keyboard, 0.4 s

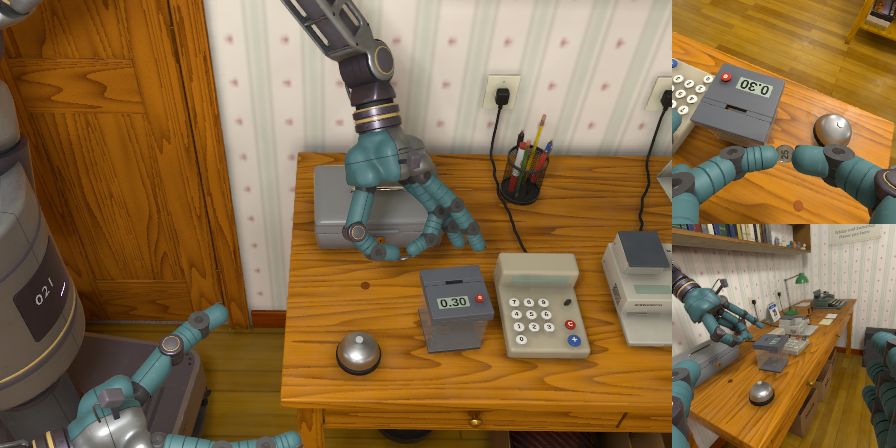R -124 880 505, 87 7 48, 48 9 -87, 202, tips 0 -119 232, 37 116 235, 0 116 235, -37 116 235. L 130 983 822, 21 74 -64, -92 -8 -39, 14, tips 0 23 208, 37 -132 229, 0 -19 211, -37 -133 228. Camera 1134, 0 74 68, 100 -1 0

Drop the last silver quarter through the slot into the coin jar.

L> d53 r5 s19 k14 e8 l6 x14 ring 0 2 1
